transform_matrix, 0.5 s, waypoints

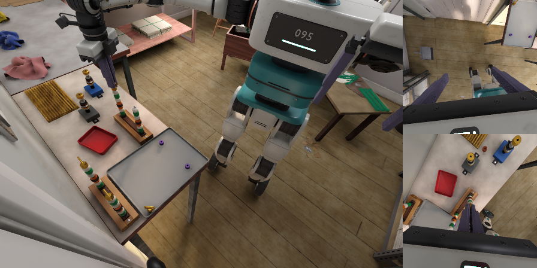R 445 -510 199, 0 0 -100, -97 -25 0, 3. L 380 160 393, 0 0 -100, 0 -100 0, 128. Base. Camera 802 9 667, -56 -25 -79, -49 87 8
right matrix: 0.251 -0.968 0.002 0.445 -0.968 -0.251 0.004 -0.510 -0.003 -0.003 -1.000 0.199; gripper: 0.003
left matrix: 1.000 0.001 0.001 0.380 0.001 -1.000 -0.001 0.160 0.001 0.001 -1.000 0.393; gripper: 0.128
base: 0.000 0.000 0.000

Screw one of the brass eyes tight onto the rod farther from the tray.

right matrix: -0.623 -0.783 0.003 0.445 -0.783 0.623 0.000 -0.511 -0.001 -0.002 -1.000 0.196; gripper: 0.000
left matrix: 1.000 0.001 0.000 0.380 0.001 -1.000 0.000 0.159 0.000 0.000 -1.000 0.393
